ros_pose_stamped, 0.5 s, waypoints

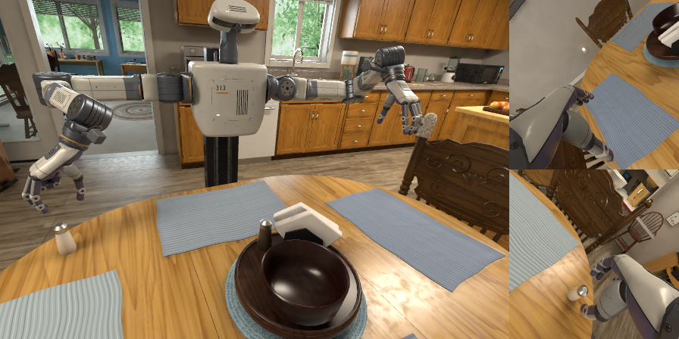R 461 -497 153, 0 1 -100, 44 -90 -1, 57, tips 15 11 124, 24 83 125, 6 83 125, -10 40 67, -22 39 59. L 462 453 305, 0 0 -100, -100 0 0, 96, tips 15 12 123, 21 -106 124, 4 -106 125, -13 -107 122, -28 -104 102. Base. Camera 1091 -235 512, -85 30 -43, 31 95 5
right_pose: {position: {x: 0.4609, y: -0.4969, z: 0.1534}, orientation: {x: -0.975, y: -0.224, z: -0.001, w: 0.004}}
right_gripper: {position: 0.0569}
right_thumb: {thumb_x: 0.0150, thumb_y: 0.0110, thumb_z: 0.1244}
right_index: {index_x: 0.0238, index_y: 0.0829, index_z: 0.1254}
right_middle: {middle_x: 0.0064, middle_y: 0.0828, middle_z: 0.1252}
right_ring: {ring_x: -0.0099, ring_y: 0.0402, ring_z: 0.0665}
right_little: {little_x: -0.0215, little_y: 0.0392, little_z: 0.0592}
left_pose: {position: {x: 0.4623, y: 0.4534, z: 0.3048}, orientation: {x: 0.707, y: -0.707, z: 0.001, w: 0.000}}
left_gripper: {position: 0.0960}
left_thumb: {thumb_x: 0.0150, thumb_y: 0.0120, thumb_z: 0.1231}
left_index: {index_x: 0.0211, index_y: -0.1056, index_z: 0.1242}
left_middle: {middle_x: 0.0040, middle_y: -0.1062, middle_z: 0.1253}
left_ring: {ring_x: -0.0126, ring_y: -0.1069, ring_z: 0.1215}
left_little: {little_x: -0.0281, little_y: -0.1044, little_z: 0.1022}
base: {forward: 0.0000, left: 0.0000, turn_left: 0.000}

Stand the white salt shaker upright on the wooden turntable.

right_pose: {position: {x: 0.4572, y: -0.5200, z: 0.1256}, orientation: {x: -0.981, y: -0.193, z: -0.001, w: 0.001}}
right_gripper: {position: 0.0570}
right_thumb: {thumb_x: 0.0151, thumb_y: 0.0107, thumb_z: 0.1244}
right_index: {index_x: 0.0238, index_y: 0.0831, index_z: 0.1255}
right_middle: {middle_x: 0.0060, middle_y: 0.0831, middle_z: 0.1253}
right_ring: {ring_x: -0.0100, ring_y: 0.0402, ring_z: 0.0667}
right_little: {little_x: -0.0213, little_y: 0.0392, little_z: 0.0592}
left_pose: {position: {x: 0.4624, y: 0.4536, z: 0.3046}, orientation: {x: 0.707, y: -0.707, z: 0.000, w: 0.000}}
base: {forward: 0.0000, left: 0.0002, turn_left: 0.000}
